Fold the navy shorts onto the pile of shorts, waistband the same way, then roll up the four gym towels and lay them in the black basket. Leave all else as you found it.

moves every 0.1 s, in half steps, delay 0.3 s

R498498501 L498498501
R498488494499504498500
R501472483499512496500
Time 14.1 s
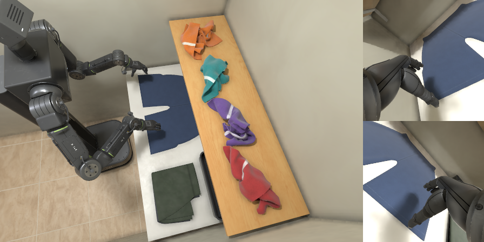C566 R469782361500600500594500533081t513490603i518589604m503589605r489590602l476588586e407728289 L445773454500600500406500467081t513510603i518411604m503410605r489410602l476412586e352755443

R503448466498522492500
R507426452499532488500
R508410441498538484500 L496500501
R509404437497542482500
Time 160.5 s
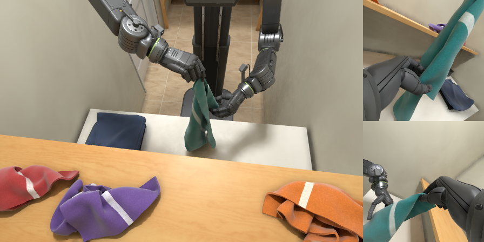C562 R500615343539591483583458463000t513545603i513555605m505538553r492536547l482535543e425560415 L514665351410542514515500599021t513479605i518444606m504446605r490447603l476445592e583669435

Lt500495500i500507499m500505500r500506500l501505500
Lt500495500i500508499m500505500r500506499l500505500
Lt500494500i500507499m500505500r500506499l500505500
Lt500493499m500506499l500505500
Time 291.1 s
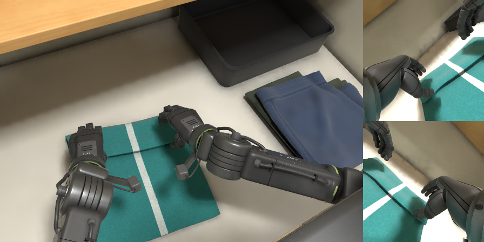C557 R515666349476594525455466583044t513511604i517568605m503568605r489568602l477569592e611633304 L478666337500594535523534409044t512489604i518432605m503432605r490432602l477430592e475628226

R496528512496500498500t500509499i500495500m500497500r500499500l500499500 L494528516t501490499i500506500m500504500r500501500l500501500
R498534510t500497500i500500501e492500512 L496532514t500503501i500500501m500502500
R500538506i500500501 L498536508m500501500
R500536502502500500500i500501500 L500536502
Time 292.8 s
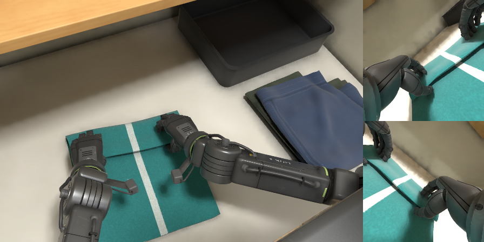C557 R514678352476594525455467583034t513516604i517562605m504563605r490562602l477564592e608634305 L476678340501594535523534409031t513483605i518439606m504438605r490438602l476436592e478630230

R500502498t500503500i500495500m500495500r500495500l500495500 L500502498t500496500i500506500m500505500r500506500l501505500
Rt500503500i500494500m500495500r500494500l501494500 Lt500495500i500507500m500505500r500506500l501506500
Rt500504500i500494500m500495500r500494500l501494500 Lt500494500i500507500m500506500r500506500l500505500
R502500500i500494500m500495500r500494500l500494500 Lt500494499i500508499m500506499r500506500l500505500
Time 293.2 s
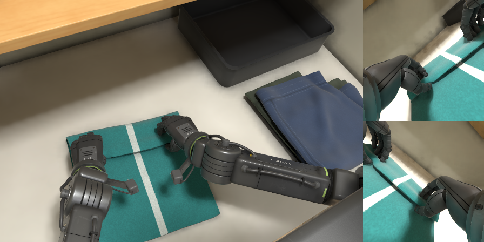C557 R514678352476594525455467583024t513520604i517556605m504557605r489556602l476558592e608634304 L477678340501594535523534409018t513476605i518447606m504444605r490444602l476442592e478630230

Rt499504501i500493500m500495500r500494499l500495500 Lt499492499i500509498m500507499r500506499l500505500
Rt499504500i500492499m500494500r500494499l500495500 Lt499492499i500508498m500506499r500507499l500506500
Rt499506500i500491499m500494500r500494499l500494500 Li500507498m500506500r500506499l500506500
Rt499508499i500491497m500494499r500495500l500494500 Lt499497499i499502499m500506499r500506500l500506500
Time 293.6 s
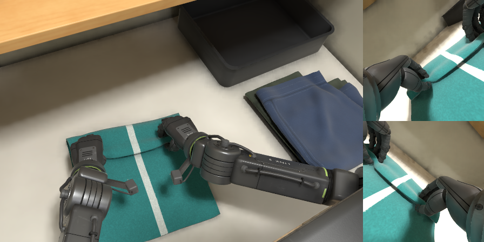C557 R514678352476594525455466583016t513523604i517551606m504552606r489550603l477551592e608634304 L476678340501594535523534409010t513473605i518453607m504449606r489450603l477448592e478630230

Ri500493498m500494499r500495500l500494500 Lm500507499r500506500l500506500
R502500498t499508499i500497499m500494499r500494500 L502500498m500507499r500506499
R500490502498500498500t499503499i500499499m500494499 L500490500496500500500m500507499
R500478504492500496500t499505499i499497499m500499499 L498478504490500498500t500493498m500503499
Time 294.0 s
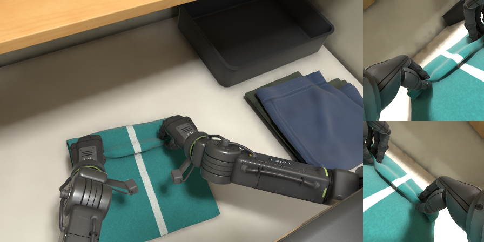C557 R514678352476594525455466583007t513526605i518545606m504546606r489544602l476544592e608634304 L476678340501593535523534409006t513473606i519456606m503453606r489456603l476456592e478630230

R496462512486498492500t501523492i498488496m500494497 L496462512482502496500t502476492i499511496m501505497
R494452520480498488500t504537481i498480491m501491494 L494452520478502494500t504462481i498519491m501509494e446478539
R488448528476498486500t507543472i498475486m501488492 L490448528474502494500t507455471i498524486m501512492
R486450534476498486500t507543472i499475486m501487493 L488450534472502494500t507455471m501513492
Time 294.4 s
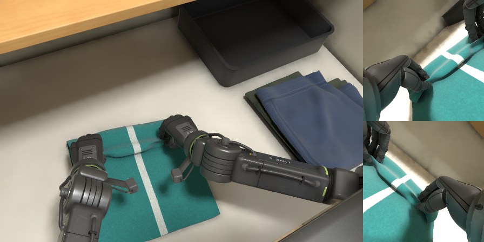C557 R514677352477594524454468583005t513526605i518544606m503542606r489539603l476540592e608634305 L476677340501594534523533408005t513474606i518455606m503458606r489461602l476460592e477630230

R482458542478496486500 L484458542474504494500i497524487
R482466548480496488500i497475486 L482466548476504496500
R479476552482498490500 L479476554480502496500
R477486556484498492500t506543472 L479486556482502496500m500514492
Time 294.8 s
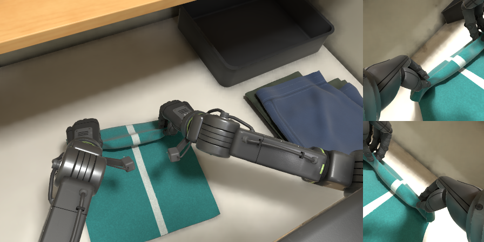C557 R512670356483598512452481586001t513529605i517543606m504542605r489539603l476540592e605632312 L475670344504598521523520405002t513471605i518457605m504456606r489461602l476460592e469627238

R477498558480498490500m500486492 L477498558478502496500t506455471
R477508556476498486500 L477508558472502494500
R477520554472498484500e439464557 L479518556470502494500
R479526550474496484500e441458559 L481524552470502494500
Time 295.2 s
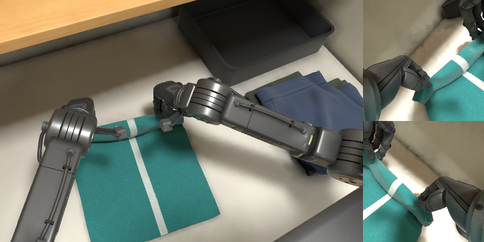C557 R509666364489599502450493586001t513529605i518542606m504542606r489539603l476540592e599630321 L472666352507599509522507403002t513472605i518458605m504457606r489461602l476460592e465623250

R484530544478498486500e449456555 L486530542474502494500m501514492
R488528534482498490500e456464542 L490530534480502496500
R492524524486500492500 L492526522486502498500
R496518516 L494518514490502500500
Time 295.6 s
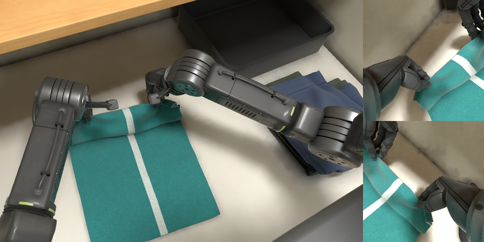C557 R506669372497599487449509585000t513529605i518542605m504542606r489539603l476540592e590625329 L468668361511599493521491403002t513472605i518458605m503457606r489461602l476460592e466619266

R498512508496500496500 L496510508494500500500
L500504502
hold
hold
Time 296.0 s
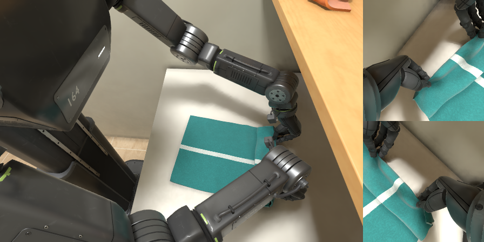C554 R564635289481598511598520491000t514529605i518542605m504542606r489539603l476540592e482582250 L576635326479598500411481542002t513472605i518458605m504457605r489461602l476460592e503577378

hold
R503494498500500493500 L504494499498500494500
R508488497499500486500t504537479i498482490m500492495r500503500l499504501 L509488499495500486500t505461478i498517491m500509495r500497501l499497501
R505476496498502474500t501514494i499502499m499508499r499516502l497515502 L504476499490498475500t501484493i500495500m499493499r499487502l497486502
R493466500497504465500t499489499i500521500m499520500r499526501l499525501 L494466502485496466500t500510499i500479501m499483500r499476501l499477501
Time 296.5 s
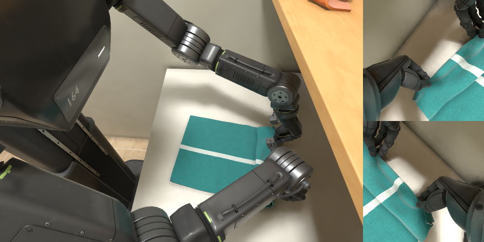C554 R564636289480597510597521491000t514529605i518542605m504542606r489539603l476540592e483582251 L577636326478597501411479541002t513472605i518458605m504457605r489461602l476460592e504577377

R475460506496504461500t499481500i500523500m500523500r501524499l501524499 L475462506483496463500t499519500i500476500m500480500r500476499l501477499
R457464509496504461500t499475500i500523498m501519499 L458462510483496463500t499525500i499478498m500483499
R453474510495504459500t500487500i500510499m501509499l502507498 L452472512483498463500t500513500i500490499m500489500r502492499l502493499
R455484510497504458500t500496500m500503500l501503499 L454482511483498463500i500498500m500495500l501496499
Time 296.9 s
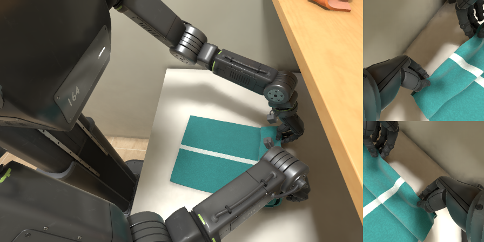C554 R566633289491599509599510490005t513531603i517549606m503550605r488553604l474553594e480583249 L578633326488599496409491541006t513469604i518450606m503449605r488449604l474447594e501579380

R466492507497502458500i500499501 L464492509483498463500t500499500
R473498507497502462500 L472498506485498466500
R482502503498502470500 L482502503487498472500
R488504501498502477500 L488504501490498480500
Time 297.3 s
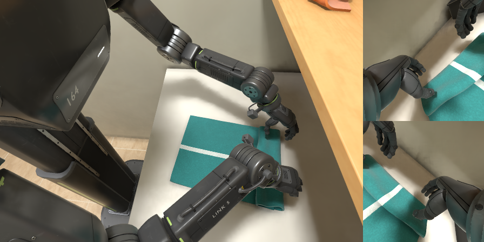C554 R560629290514599506598487488046t512510604i518569605m504568605r489568602l476569592e469589245 L573628328509599487409513539046t513490604i518431605m503432605r490433602l476432592e490585390

L494504502493498487500
hold
hold
hold
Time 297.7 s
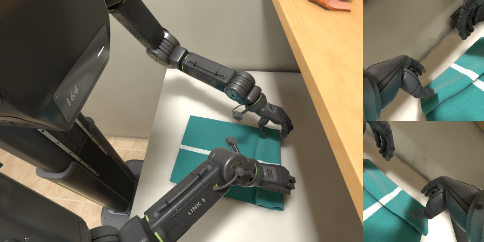C554 R558628291532595505594469487045t512511604i518568606m503568605r489568602l477570592e461592245 L570628328525595480412531537044t513489604i518432606m503432605r490432602l476431592e481589393

L497498500
hold
R496500501500500497500t500505500i500495500m500495500r500496500l500496500 L496498501499500498500t500496500i500504500m500505500r500504500l500504500
R491502501499500496500t501511499i500495499m500497500 L491502501499500496500t500489499i500506499m500503500
R485508503500500493500t500502500i500498500r500498500l500498500 L485508503498500494500t500498500i500502500r500502500l500502500
R481512504499502491500t500507499i500495499m500498499r500499500l500499500 L478512504496500491500t500493499i500505499m500502499r500501500l500501500
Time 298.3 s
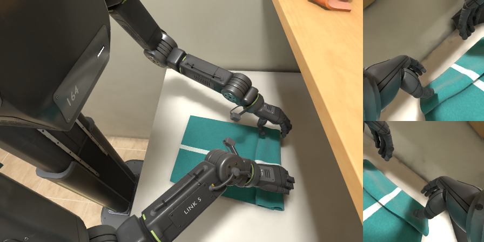C554 R558629291534594504593466487045t512511604i518568606m503568605r489568602l477570592e460592246 L570629328528594479413534536044t513489604i518432606m503432605r490432602l476431592e479589393

R479518505499502488500t500498500i500499500m500499500e478508504 L475518506495498489500t500502500i500500501m500502500
R481522504499502486500 L475522506493498487500i500499500
R484528505499500486500 L479526505495498486500t500503501i500498500
R487530502499500486500i500501500 L485530503495498486500
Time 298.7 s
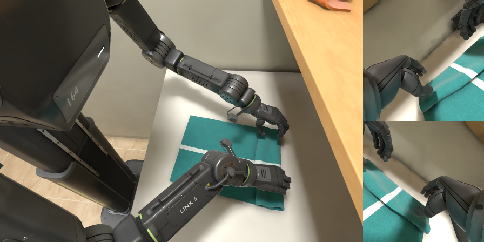C554 R556630291537593504592464487034t513517604i517563605m503564605r489564602l476566592e458593246 L568630329530593478414536535034t513483604i518437605m503435605r490435602l476434592e476590393

R491532501498500487500 L490532500496500488500
R494532502499502488500 L494534502495500489500
R500528500499502488500 L500528497496500491500
R509520496 L510518497497498492500
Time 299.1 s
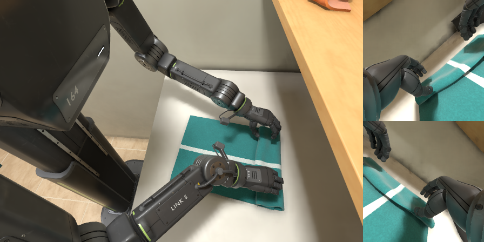C554 R554634292544590503589457487035t513516604i517563605m503564605r490564602l476566592e454595248 L565634329537590475416544533035t513484604i518437605m503437605r490436602l476435592e470593392

R518510494 L518508494
R524502492 L523502494
R523500494 L523500494
R516498495 L518500494
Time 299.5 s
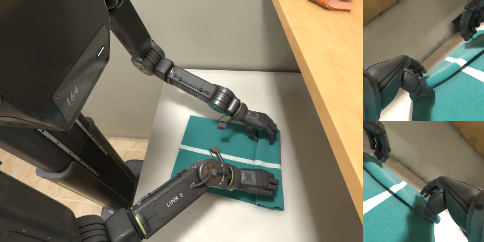C554 R554638292550587502586451486035t513516604i518563605m503564605r490564602l476566592e452596251 L566638329541587473419549532035t513484605i518437605m503437605r490436602l476435592e468594388

R510498497
Rt499500501
hold
L500498500
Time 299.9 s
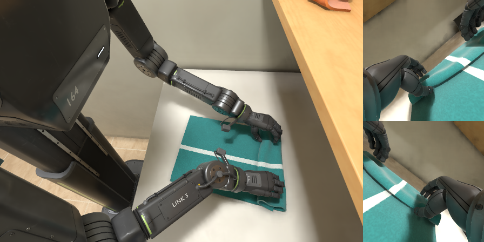C554 R558639291550586502586451486035t513516604i518563605m503564605r490564602l476566592e455595252 L569639328542586473419550531035t513485605i518437605m503437605r490436602l476435592e471594386

hold
hold
hold
Rt500506499i500496500m500496500r500495500l500495500 Lt500495500i500504500m500504500r500505500l501505500
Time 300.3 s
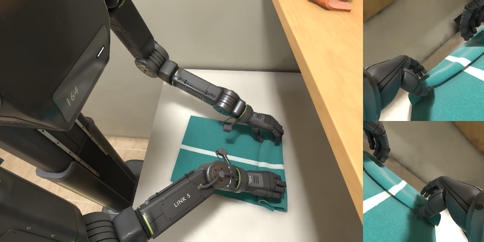C554 R559639291550586502586450486035t513515605i518563605m503564605r490564602l476566592e455595252 L570639328542586473419550531035t513485605i518437605m503437605r490436602l476435592e471594386

Rt500507499m500495500r500494500 Lt500494500i500505500m500505500
R500500500i500496500m500495500r500494500l500495500 Lm500505500r500505500l500505500
Rt500504500i500496500m500495500r500494500l500495500 L499500498t500495500i500505500m500505500r500506500l500505500
Rt500503500i500496500m500495500r500494500l501495500 Lt500495500i500505500m500505500r500506500l500505500
Rt500503500i500496500m500495500r500494500l501495500 Lt499495500i500505500m500505500r500506500l500505500
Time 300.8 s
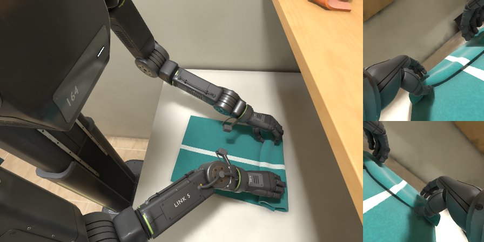C554 R559639291550586502586451486028t513519604i517560605m503561605r490560602l476562592e455595252 L570639328542586473419550531029t513481605i518440605m503440605r490439602l477438592e471594386

Rt500503500i500496500m500495500r500494500l500495500 Lt499495500i500505500m500505500r500506500l500505500
Rt500503500i500496500m500495500r500494500l500495500 Lt500495500i500505500m500505500r500506500l500505500
Rt500504500i500496500m500495500r500494500l500495500 Lt500494500i500505500m500505500r500506500l500505500
Rt500504500i500496500m500495500r500494500l500495500 Lt500494500i500505500m500505500r500506500l500505500
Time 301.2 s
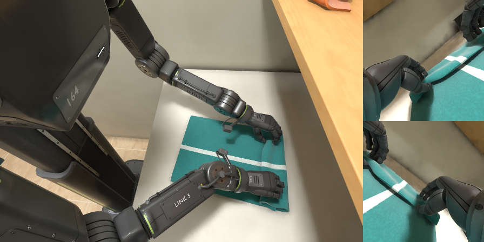C554 R559639291550586502586451486019t513524604i517555605m503555605r490553603l477556592e455595252 L570639328542586473419550531017t513476605i518445605m503446605r490446602l477444592e471594385

Rt499504500i500496500m500495500r500494499l500495500 Lt500493500i500506500m500506500r500506500l500505500
R499502498t499504500i500496500m500495500r500494499l500495500 L500500500t500492499i500506499m500506499r500506499l500505500
Rt500505500i500495500m500494500r500494500l500495500 L500502500t500490499i500507499m500507499r500506499l500505500
R500504497t500505500i500495500m500494500l500495500 L500504500t500494499i500507499m500508499l500505500
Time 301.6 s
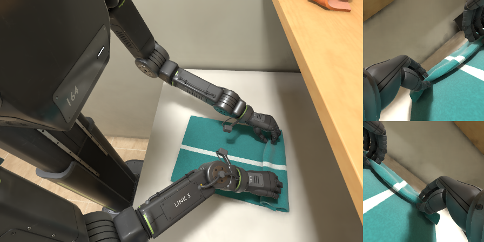C554 R559639291550586502586450486010t513527604i517551605m503549605r489546603l477550592e455595252 L570639328542586473419550531008t513471605i518450606m503451606r490453603l477450592e471594385

R502504499t500505500i500495500m500494499l500494500 L500504500t500494498i500507499r500503500l501505500
Rt500505500i500494499m500494499 L500504500i500508498m500503498
R500504500t500506500i500494499 L500506500t502477493i499509497m501507496
R500506500t500507499i500494498 Lt504461483i498516492m501511493
